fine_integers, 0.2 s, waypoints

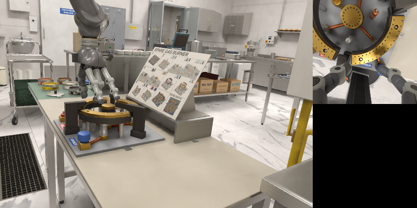R 443 137 180, 0 -4 -100, 28 -96 4, 55, tips 0 -41 176, 30 123 158, 0 38 178, -30 119 162. Base. Camera 211 -740 405, 49 83 -27, 87 -49 8
44276,13716,17979,30700,4441,-29,5547,0,-4069,17579,3034,12306,15814,0,3808,17772,-3035,11852,16247,0,0,0

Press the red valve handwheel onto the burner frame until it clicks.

46608,18575,18368,30132,7363,29,5541,0,-3990,17588,3034,12407,15717,0,3828,17769,-3034,12352,15847,-4,0,-1
